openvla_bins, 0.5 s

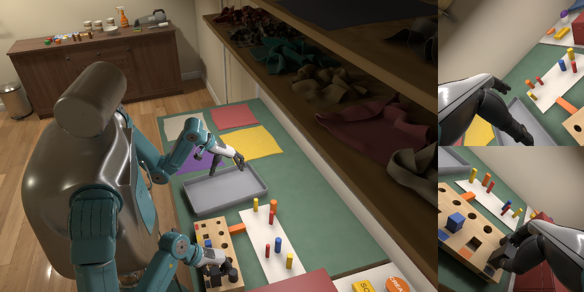R -13 405 1009, 5 80 60, 98 -15 12, 28, tips 14 26 124, 22 68 125, 5 69 125. L 28 93 1185, 6 80 60, -98 17 -13, 96, tips 15 12 123, 21 -106 124, 4 -106 125. Base. Camera 1033, -6 -80 -60

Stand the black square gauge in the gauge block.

128 132 130 128 128 128 33 129 128 128 128 128 128 127 128 128 128 128 128 128 128 128 255 128 128 128 128 128 128 128 128 128 128 128 128
